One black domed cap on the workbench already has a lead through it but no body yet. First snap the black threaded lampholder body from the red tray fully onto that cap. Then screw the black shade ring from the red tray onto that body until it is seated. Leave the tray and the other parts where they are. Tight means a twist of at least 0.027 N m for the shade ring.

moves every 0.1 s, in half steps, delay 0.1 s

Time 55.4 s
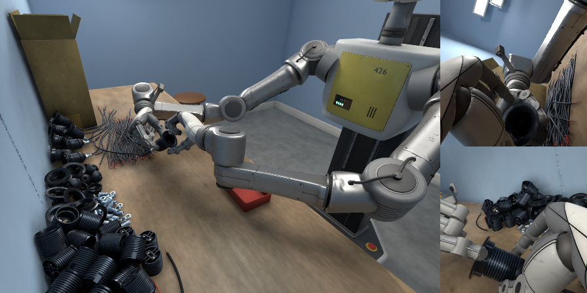C531 R460593406567556452452484414017t515526634i516571635m507548568r489546560e518586469 L468586403426562527522560423044t512491634i516408636m507453580r489457571e589574339

Rt501540484
Rt501540484 L503498500t500502500i500499500
Rt501540484 Lt500499500i500501500
Rt501540484 L503498503499498499500t500498500i501502500m500500499
Rt501540484 Lt500495500i501506500m500500497r500500497
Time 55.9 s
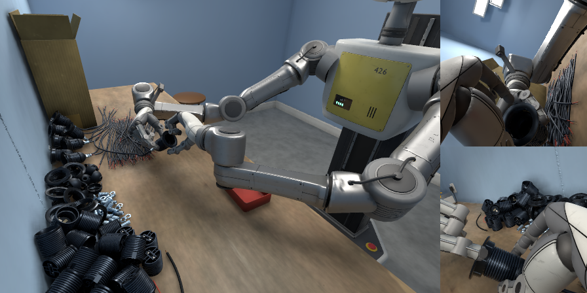C531 R460593406567556452452484414017t515526634i516571635m507548568r489546560e518586469 L468586403427562526523559423043t512490634i516409636m507453580r489457571e589574339

Rt501540484 L504498501t500500499i500501500m500499500r500500501
Rt501540484 Lt500498500i499503500m500500501r500500501
Rt501540484 Lt501495500i500505500
Rt501540484 Lt501491500i500509499
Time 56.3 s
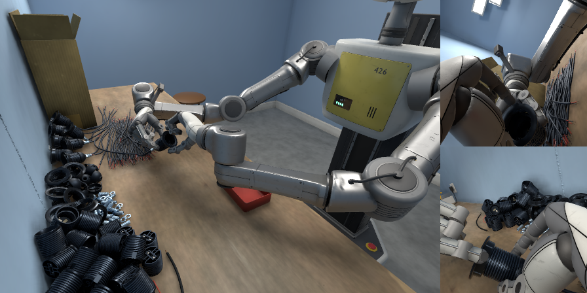C531 R460593406567556452452484414017t515526634i516571635m507548568r489546560e518586469 L469586403427563526523559423038t512487634i516413636m507453580r489457571e589574339

Rt501540484 Lt502491500i500505500
Rt501540484 L503496500t500501500i500502500
Rt501540484 Lt500497499i501507499m500500498r500500498
Rt501540484 L503496500494506503500t500494499i501510498m500500496r500500497
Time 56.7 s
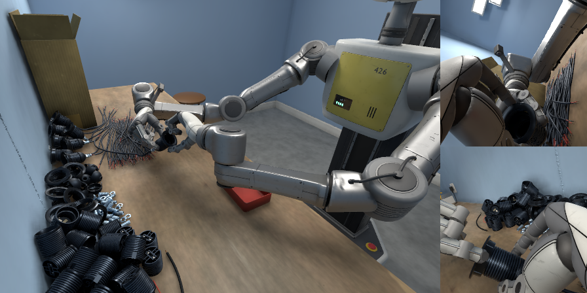C531 R459593406567556452452484414017t515526634i516571635m507548568r489546560e518585469 L469586403427563526523559423035t513486634i516416636m507453580r489457571e589574339

Rt501540484 L503498500465530513500t500492499i501508499r500500497
Rt501540484 L503498500437554522500t500490499i500508499m500500497r500500497
Rt501540484 L503498500425564525500t500490499m500500497r500500497
Rt501540484 L504498499421566526500t500491499m500500497r500500497
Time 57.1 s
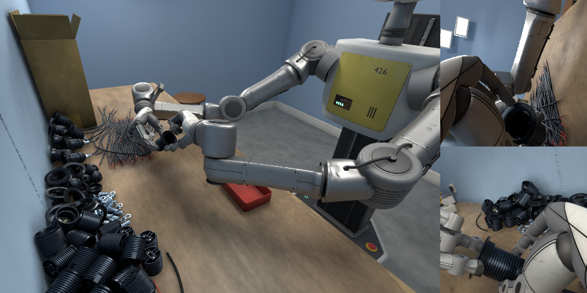C531 R459593406567556452451484414017t515526634i516571635m507548568r489546560e518586469 L468586403426562526494533406034t513486634i516418635m507453576r489456567e585567341

Rt501540484 L504498499421566526500t500491499m500500497r500500497
Rt501540484 L504496499421566526500t500491499m500500497r500499497
Rt501540484 L504496499420566525500t500491499m500500497r500499497
Rt501540484 L503496497420566525500t500491499m500500497
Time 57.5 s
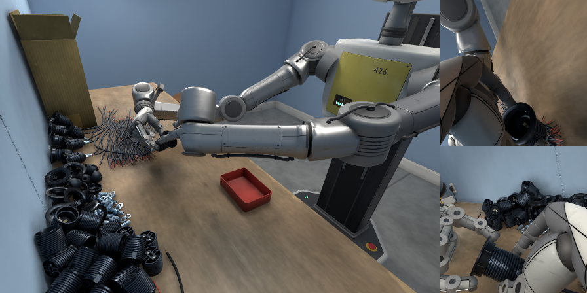C531 R460593406567556452452484414017t515526634i516571635m507548568r489546560e518586469 L468586403426562527444465425034t513485634i516418635m507453571r489456563e572544354

Rt501540484 L503496497420566525500t500491499m500499497r500499498
Rt500540484 L504496499421564526500t500492499
Rt500540484 L504496499421564526500t500492499m500499499r500499499
Rt500540484 L504496499421564526500t500492499m500499499r499499499
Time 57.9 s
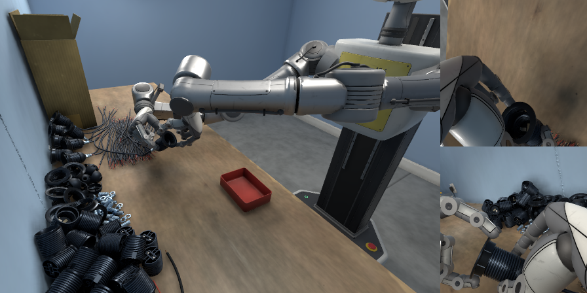C531 R460593406567556452452484414017t515526634i516571635m507548568r489546560e518586469 L468586403426562527434426490034t513485633i516418635m507452568r489455561e568530363

Rt500540484 L503496500421564526500t500492499
Rt500540484 L503496500421564526500t499492500
Rt500540484 L503496500421564526500t499492500
Rt500540484 L504496499421564526500t499492499
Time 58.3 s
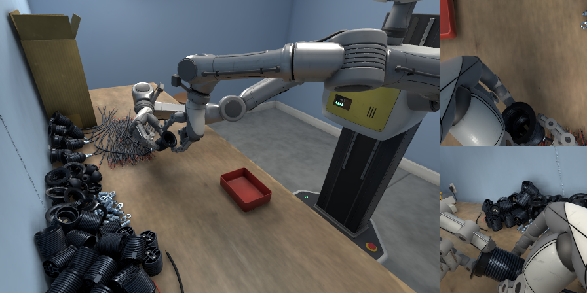C531 R460593406567556452452484414017t515526634i516571635m507548568r489546560e518586469 L468586403426562526458427554034t513485634i516418635m507451567r488454560e568520367

Rt500540484 L503496500422564528500t499491499
Rt500540484 L503496500424564526500t499491499i501508499
Rt500540484 L503496500424564526500t499491499
Rt500540484 L503496500430558523500t500494500i501506500
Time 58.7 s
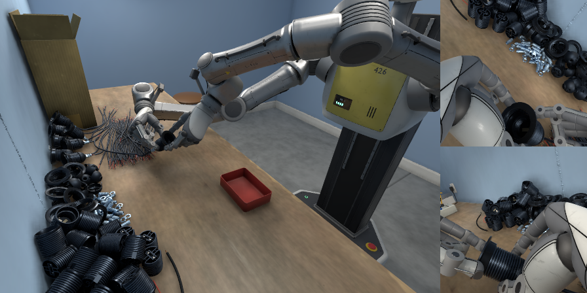C531 R460593406567556452452484414017t515526634i516571635m507548568r489546560e518585469 L467586403427562527515476596034t513485634i516418635m507451567r488454560e570504377

Rt500540484 L504498501458534515500t500498500i500502500
Rt500540484 L506498500486510506500t500501500i500499500
Rt500540484
Rt500540484 Li500499500
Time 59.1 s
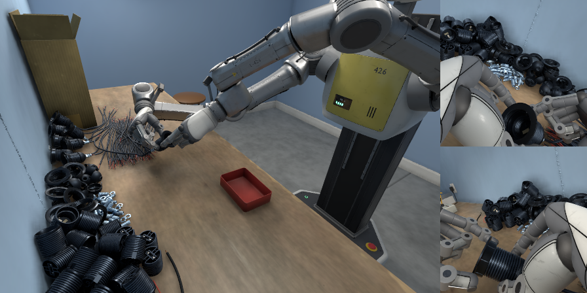C531 R460593406567556452452484414017t515526634i516571635m507548568r489546560e518585469 L468586403427563526531497595037t512487634i516416635m507451567r488454560e570501381

Rt500540484 Lt500501500i500499500
Rt500540484 Lt500503500i500497500
Rt500540484 Lt499506500i500492500m500501504r500501504
Rt500540484 Lt499504500i500493500m500501506r501503506
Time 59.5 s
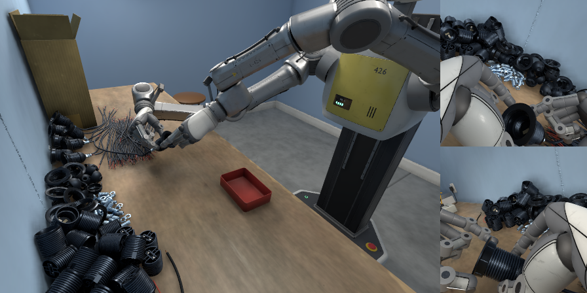C531 R460593406567556452452484414017t515526634i516571635m507548568r489546560e518586469 L468586403427563526531496595042t512490634i516412635m507452568r488454561e570501381

Rt500540484 Lt500501500m500500506r501503507
Rt500540484 L503498500508494497500m500500507r500501506
Rt500540484 L503500500537470488500m500500506r500500505
Rt500540484 L503500497563446478500m500501505
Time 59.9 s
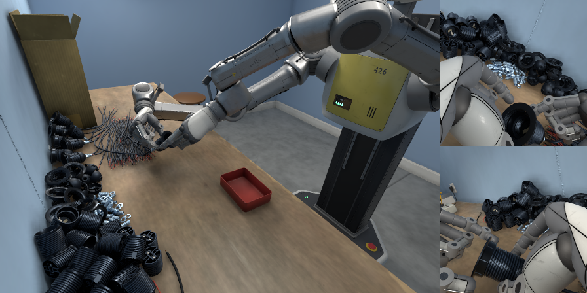C531 R460593406567556452452484414017t515526634i516571635m507548568r489546560e518586469 L468586403426563526521484597045t512491634i516408635m507452578r489457569e570502379

Rt500540484 L503498497576436474500
Rt500540484 L503498497578436472500
Rt500540484 L503498500579436474500
Rt500540484 L504498499579434474500
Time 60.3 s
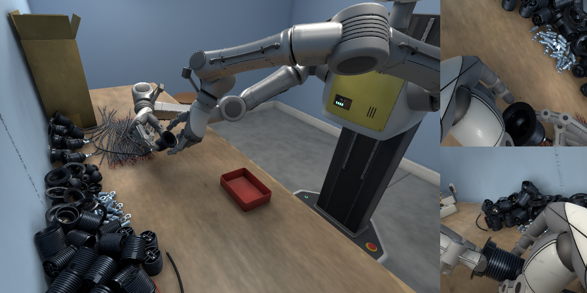C531 R459593406567556452452484414017t515526634i516571635m507548568r489546560e518586469 L468586403427563526469436570044t512491634i516408635m507453580r489457571e569514370

Rt500540484 L504498499579434474500
Rt500540484 L504498499579434474500
Rt500540484 L504498499579436474500
Rt500540484 L504500499579436474500
